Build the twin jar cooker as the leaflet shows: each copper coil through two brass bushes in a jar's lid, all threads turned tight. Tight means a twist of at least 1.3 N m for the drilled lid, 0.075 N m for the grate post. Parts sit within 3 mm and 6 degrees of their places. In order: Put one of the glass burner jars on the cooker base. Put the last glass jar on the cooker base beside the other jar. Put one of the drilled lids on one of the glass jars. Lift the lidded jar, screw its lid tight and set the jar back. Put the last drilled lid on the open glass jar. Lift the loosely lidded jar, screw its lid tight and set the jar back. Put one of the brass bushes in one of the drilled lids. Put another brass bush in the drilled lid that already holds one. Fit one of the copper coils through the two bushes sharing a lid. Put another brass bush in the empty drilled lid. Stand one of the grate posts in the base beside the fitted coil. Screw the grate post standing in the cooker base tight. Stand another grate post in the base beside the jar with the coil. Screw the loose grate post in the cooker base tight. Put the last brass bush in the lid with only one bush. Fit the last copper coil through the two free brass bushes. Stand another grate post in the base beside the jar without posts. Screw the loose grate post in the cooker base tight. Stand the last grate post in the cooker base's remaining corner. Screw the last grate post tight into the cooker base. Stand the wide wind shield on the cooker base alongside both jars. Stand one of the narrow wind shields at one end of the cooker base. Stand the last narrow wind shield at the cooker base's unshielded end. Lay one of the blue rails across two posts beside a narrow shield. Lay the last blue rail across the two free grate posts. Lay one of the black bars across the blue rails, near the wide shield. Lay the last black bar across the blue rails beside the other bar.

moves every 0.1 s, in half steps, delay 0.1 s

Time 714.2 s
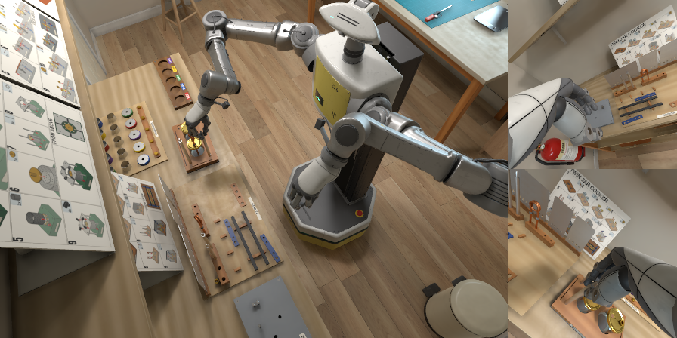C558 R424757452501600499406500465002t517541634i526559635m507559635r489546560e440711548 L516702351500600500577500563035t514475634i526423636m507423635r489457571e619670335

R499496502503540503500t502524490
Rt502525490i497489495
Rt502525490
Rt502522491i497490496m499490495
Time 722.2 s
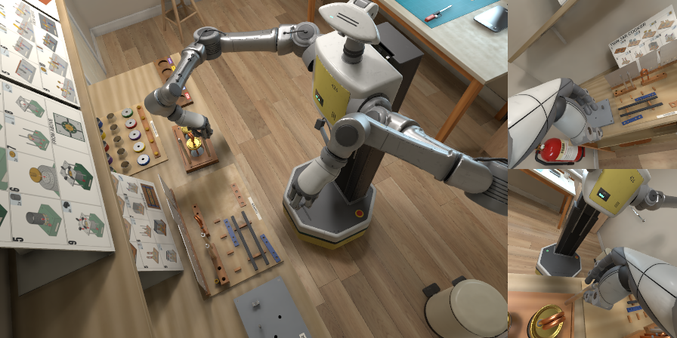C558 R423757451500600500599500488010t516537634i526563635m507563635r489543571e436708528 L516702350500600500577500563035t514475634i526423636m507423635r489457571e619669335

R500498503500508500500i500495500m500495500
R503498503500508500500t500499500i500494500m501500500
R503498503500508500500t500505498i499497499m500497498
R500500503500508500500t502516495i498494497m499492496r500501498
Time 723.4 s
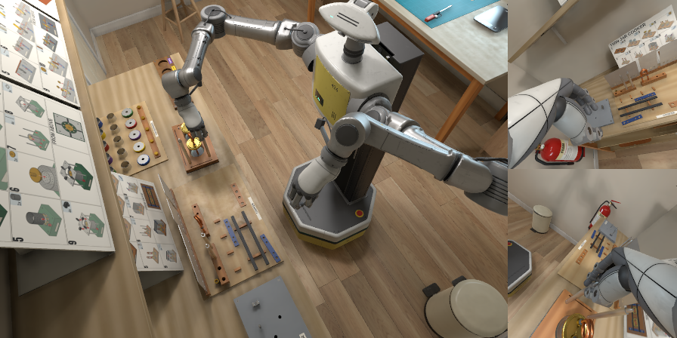C558 R423757451500600502523502403002t517542634i526558635m507560635r489544564e444700558 L516702351500600500577500563035t514475634i526423636m507423635r489457571e619670335

R502498501496602502500t502522491r500501498e513514530
R502498501496604502500t502522491
R502498501499608502500t502522491r500502499
R500498500499612502500t502522491
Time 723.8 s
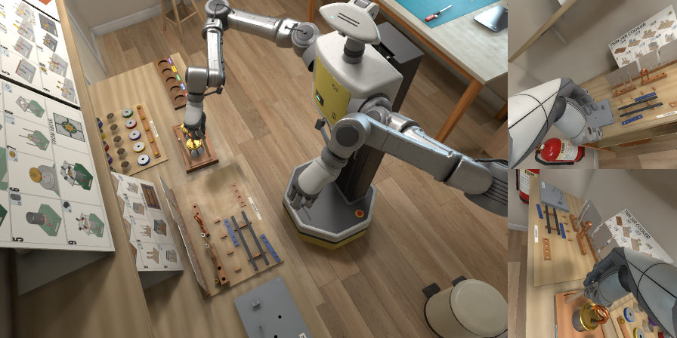C558 R424757452500600501451501413002t517541634i527558635m508561635r489545561e445704561 L516702351500600500577500563035t514475634i526423636m507423635r489457571e619670335

R500498500499614502500t502522491
R499498502500616500500t502522491
R499498502502602501500t502523491e468500406
R499496502502562501500t502523490
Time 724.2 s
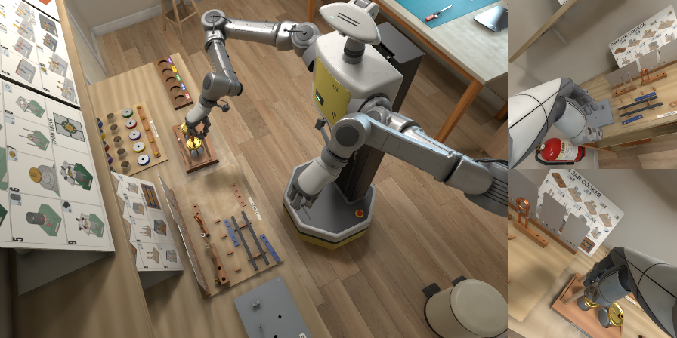C558 R424757451501600499403500474002t517541634i527558635m508560635r489547560e439708546 L516702350500600500577500563035t514475634i526423636m507423635r489457571e619670335

Rt502523490
Rt502523490
Rt502523490
Rt501515494i497493497m499492496
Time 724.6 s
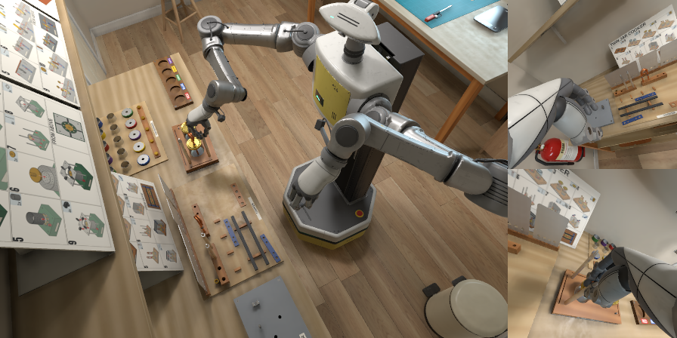C558 R424757451500600500400500491002t517541634i527557635m508560635r489547560e438708543 L516702350500600500577500563035t514475634i526423636m507423635r489457571e619669335

R496496505500496500500t500504499i499498499m500498499
R496496505500482500500t500499500i500501500m500501500
R496498505501448498500
R499500504501414498500t500501499i500501500m500502500e523488578
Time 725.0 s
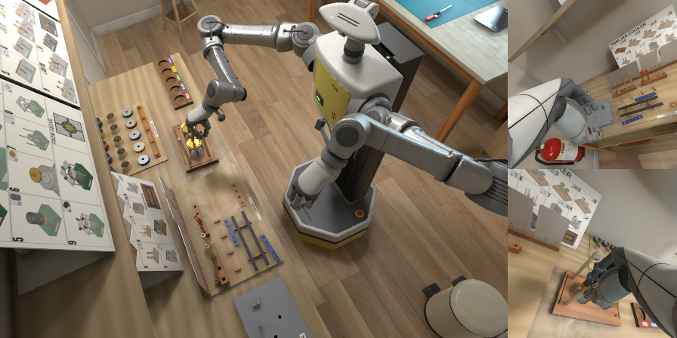C558 R424757451499600500401499487005t516538634i526558635m507560635r489547560e439708544 L516702350500600500577500563035t514475634i526423636m507423635r489457571e619669335

R500500506500398500500i500501500m500502500
R500498506498396499500t500499499i500504500m500504500
R499498504498394499500t500497500i500508500m500505500r500498504
R500498503497396497500t499496500i500508499r500497507
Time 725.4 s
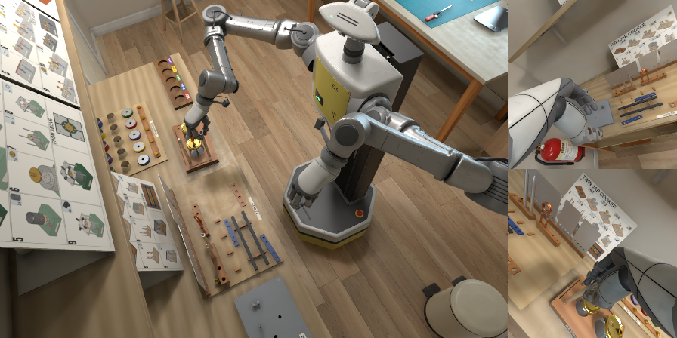C558 R423757451500600502435501424011t516537634i527562635m507564635r489547561e445703561 L516702351500600500577500563035t514475634i526423636m507423635r489457571e619669335

R500498503497398497500t500498501i499504500r500497507
R499496502497400497500i499500500r500499506
R500494500497400500500t500501500
R501496498497398497500t500501500r500500502
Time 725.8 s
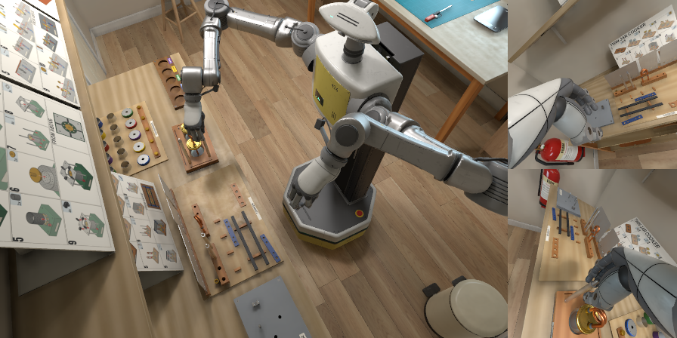C558 R423758452499600502501502400017t516534634i526567635m507567635r489543569e444699559 L516702351500600500577500563035t514475634i526423636m507423635r489457571e619669335

R503496500497394497500r500500501
R504496498498394496500m499500500r500500501
R504496498500394497500e472520401
R504496498501396498500
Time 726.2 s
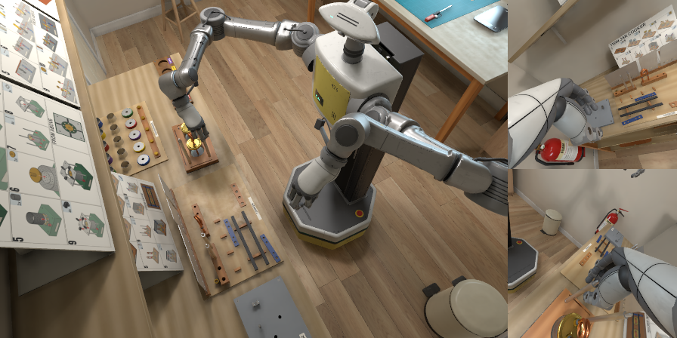C558 R423758452499600500568500426016t516534634i526567635m507567635r489544571e439705545 L516702351500600500577500563035t514475634i526423636m507423635r489457571e619670335

R504494498500396500500
R504496498501404498500
R504496498501440498500
R503498500501476498500
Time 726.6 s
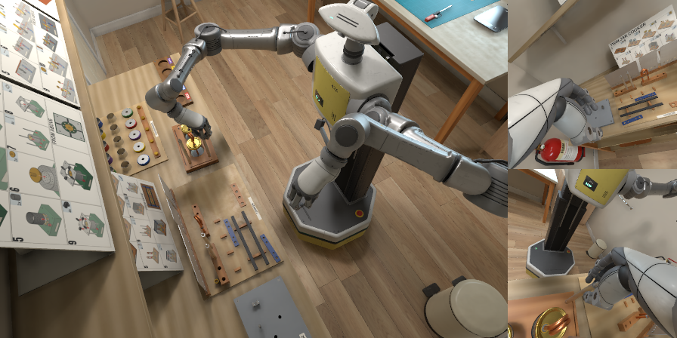C558 R423757452500600500599500485016t516535634i526567635m506567635r489544571e436708528 L516702350500600500577500563035t514475634i526423636m507423635r489457571e619670335

hold
hold
R502498501500502500500t500502500m500498500
R502498501500506500500t501505500i500496500m500495500
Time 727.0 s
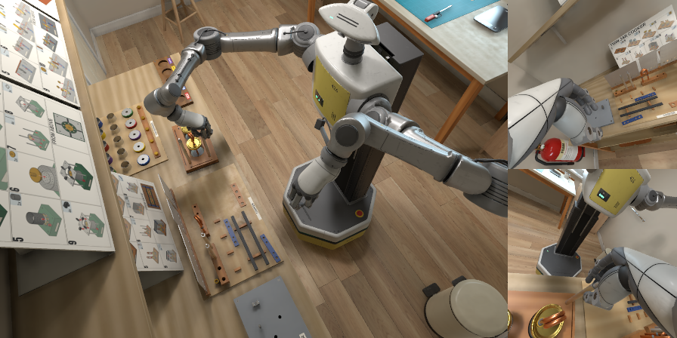C558 R423757452500600500599500489016t516535634i526567635m506567635r489544571e436708527 L516702351500600500577500563035t514475634i526423636m507423635r489457571e619670335

R502498501500508500500t501505500
R503498503498506499500t501505500i500496500m500495500e499496502
R503498503498506499500t501504500i500496500m501500500
R502498504500508500500t500499500i500496501m500501500
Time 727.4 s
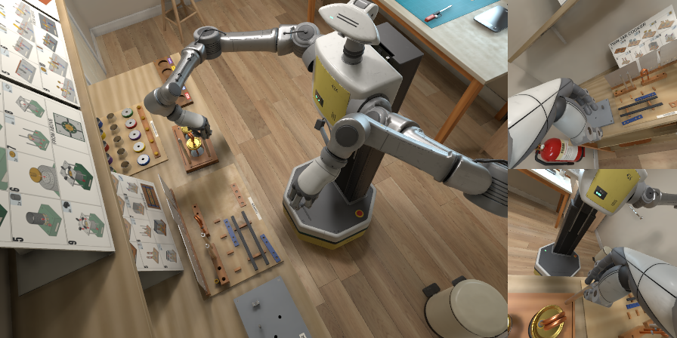C558 R423757451500600500599500485007t517539635i526563635m506562636r489544571e436707528 L516702350500600500577500563035t514475634i526423636m507423635r489457571e619669335

R502500504500508500500t500500499i500496500
R500498503499514502500i500494500
R502498501499550502500t501508498i499497498m500496498
R500498503500588500500t502515496i498494497m500493497r500500497e513490580
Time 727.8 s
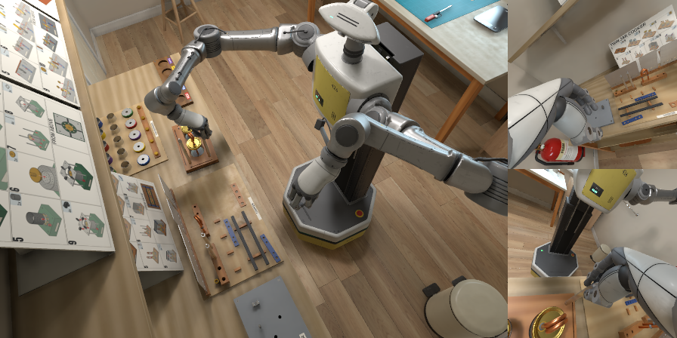C558 R423757451500600500597500475006t517539634i526559636m506564636r489544571e437707533 L516702350500600500577500563035t514475634i526423636m507423635r489457571e619669335

R502498504500610500500t502517495i498493497m500492497
R502498504497616500500t502517494i498491497m500492497r500500497
R500498503496616502500t502519493i497489496m499490496r500500497e531468596
R500498503496614502500t502521492i496488495m499489495r500500497
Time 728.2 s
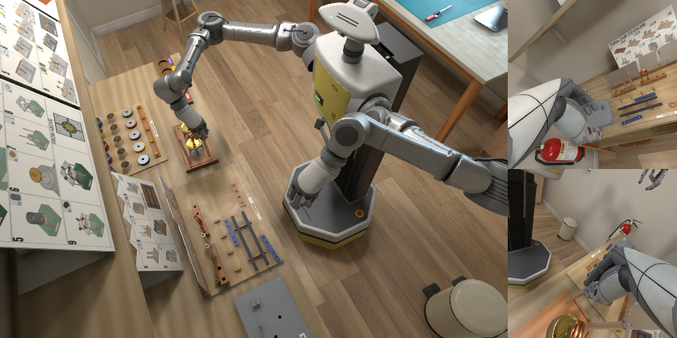C558 R423757452500600502561502421002t517542634i527559636m507562635r489544568e440704548 L516702351500600500577500563035t514475634i526423636m507423635r489457571e619670335

R500498500497606500500t502523490i496486494m499488494r500500497
R500498500497600500500t502522490r500501497
R498498499499600502500t502523490r500501497e509524526
R498498499497604503500t502523490i497488495m500490495r500501497
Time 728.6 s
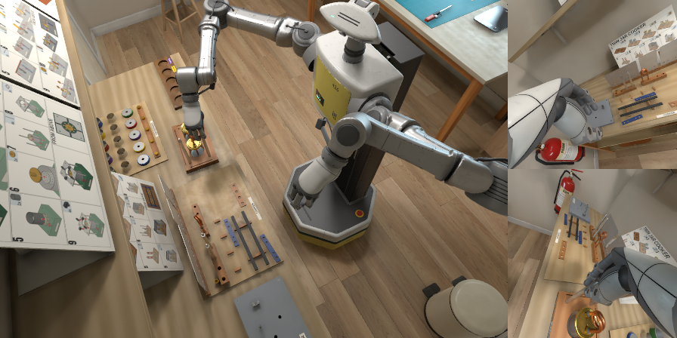C558 R424757452501600502481502402001t517543634i526559636m506560635r489544564e446699562 L516702351500600500577500563035t514475634i526423636m507423635r489457571e618670335

R497498500497610503500t502524490
R497498500497612503500t502524490r500501498
R497498500500614503500t502524490
R497498500502616501500t502524490r500501499e466510399
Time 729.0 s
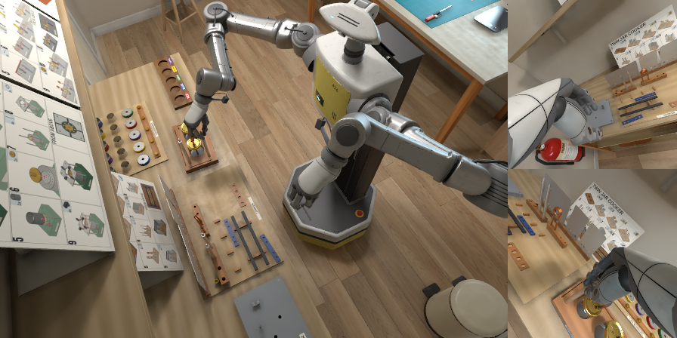C558 R424757451501600499418500443000t517543634i527559636m506559634r489546561e442706554 L516702350500600500577500563035t514475634i526423636m507423635r489457571e618671335

R496496502502592501500t502524490
R495496503503548503500t503524490e485494450
Rt503524490
R496496507t503524490
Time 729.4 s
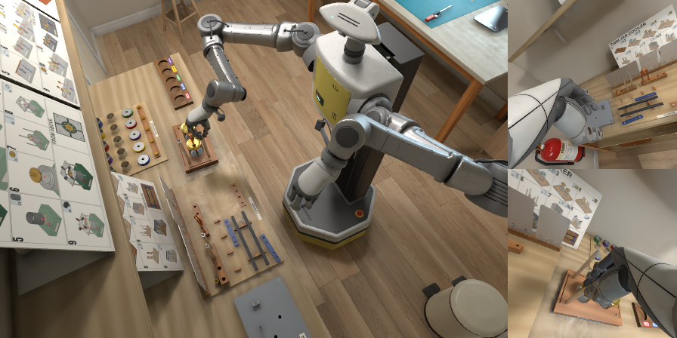C558 R424757451500600499400500491000t517542634i527558635m506559634r489546560e438706543 L516702350500600500577500563035t514475634i526423636m507423635r489457571e619669335

Rt503524490
R495496506502498501500t502521491i496490496m500493496r500500501
R493496505500496500500t501510496i498497498m500499499r500499505
R493496505500474500500t499497499i500505499m501505500r500499506
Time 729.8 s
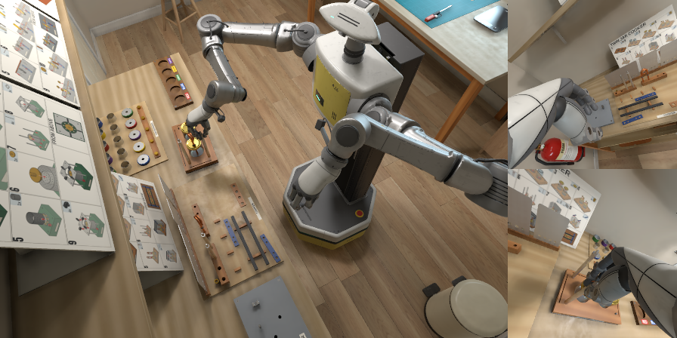C558 R424757451500600500400500491000t517542634i527559635m506559634r489546560e438706543 L516702350500600500577500563035t514475634i526423636m507423635r489457571e619669335

R495498506500436500500t499493500i501507500m501508501r500497508
R496498507502408501500t499493500i500508500m501508501r500498507e527486576
R499498507500396500500i499504500m500503501e530482579
R502496504500394500500t500499500i499501500 Le494510492
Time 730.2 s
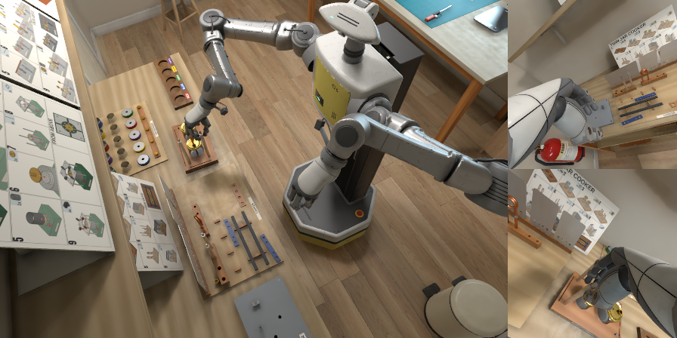C558 R423757451500600501415500447017t516534634i527567635m507567635r489543570e443704556 L516702351500600500577500563035t514475634i526423636m507423635r489457571e619669336

R503498503498396499500
R502498501498396499500
R499496502498398499500
R497496503498400499500
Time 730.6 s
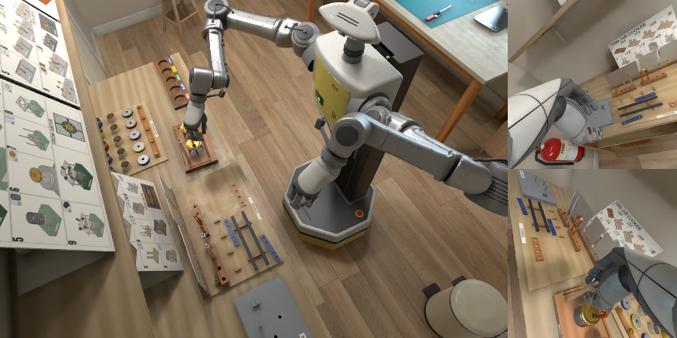C558 R423757451500600502473502404017t516534634i526567635m507567635r489543571e445698561 L516702351500600500577500563035t514475634i526423636m507423635r489457571e619670335

R499496502497400497500
R503496500497396497500
R504496498498394499500i499499500
R504498498500394497500
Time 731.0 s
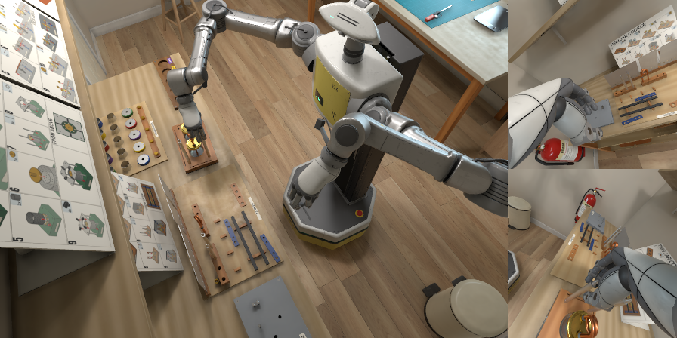C558 R423757452499600500542501409017t516534634i526567635m507567635r489543571e441702552 L516702351500600500577500563035t514475634i526423636m507423635r489457571e619670335

R504498498500394497500e471524399
R506496500501394498500
R506496500501394498500
R506498500501412498500
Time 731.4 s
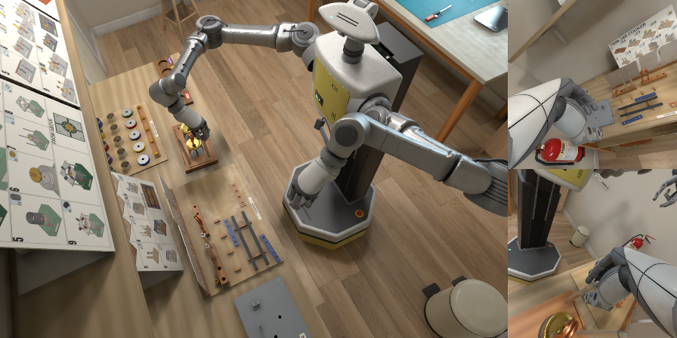C558 R423757451499600499592500460016t516534634i525566635m507567635r489543571e437706533 L516702350500600500577500563035t514475634i526423636m507423635r489457571e619670335

R503496500501450498500
hold
hold
hold
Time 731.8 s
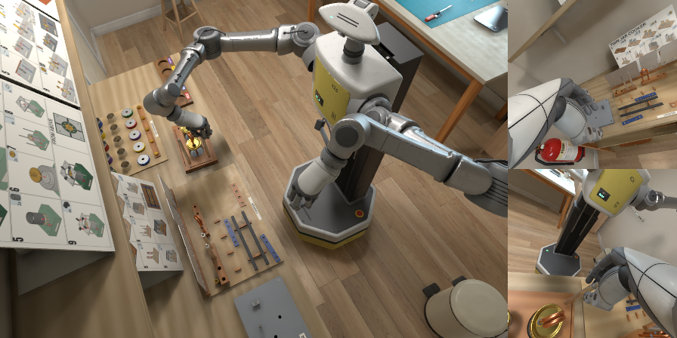C558 R423757451500600500599500490016t516534634i525566635m507567635r489543571e436707527 L516702350500600500577500563035t514475634i526423636m507423635r489457571e619669335

R502500501500502500500t500502500i500498500m500497500
R502500501500506500500t501504500i500496500m500495500
R502500501500508500500i500496500m500495500e500492500
R503498503500508500500t501503500i500496500m500495500e500492503 Le492508493
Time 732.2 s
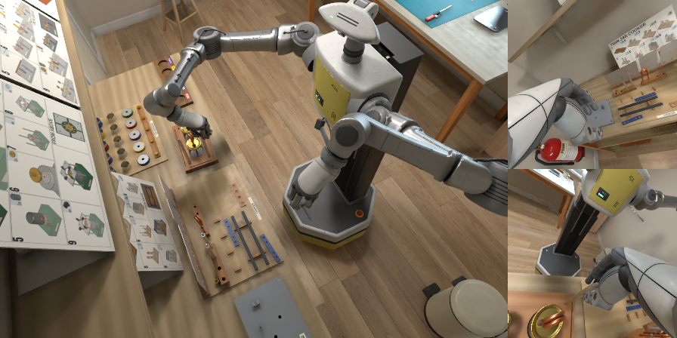C558 R423757451500600500599500487010t516537634i525563635m507563636r489543571e436706527 L516702350500600500577500563035t514475634i526423636m507423635r489457571e619670335

R500498503500508500500t500503500i500496500m500500499
R502496504500506500500t500501500i500495500m500501499
R502498504500506500500t500499500i500499500m500498499
R500498503500514500500t501508497i499497498m500492497r500500499
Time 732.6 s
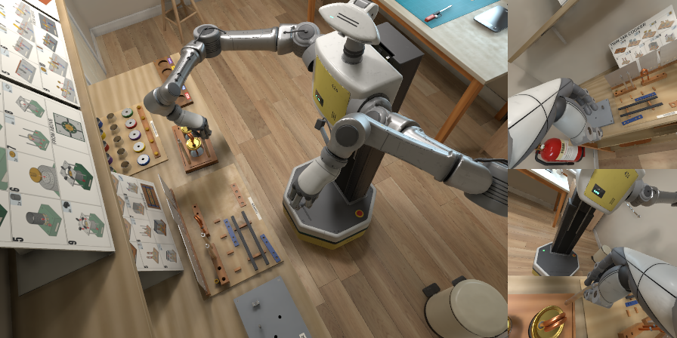C558 R423757451500600500598500482007t517538634i525559636m507563635r489543571e436706528 L516702350500600500577500563035t514475634i526423636m507423635r489457571e619670335

R500500503499550502500t502519493i498493496m499488495r500500497
R500498503499588502500t502524490i498489495m499486494
R500498506499610502500t502522491r500500497e520482602
R500498506497616500500t502521492r500500497
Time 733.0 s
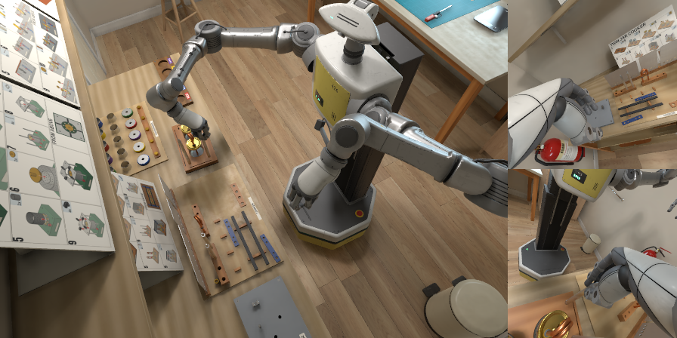C558 R423757451499600501588501452003t517541633i525559634m507561635r489543569e437705537 L516702350500600500577500563035t514475634i526423636m507423635r489457571e619670335

R499498504497618500500t502521492r500500497
R499498504497616500500t502521492m498486493r500500497
R499498504499608502500t501520492r500501497
R500498503499600502500t501520492r500501497
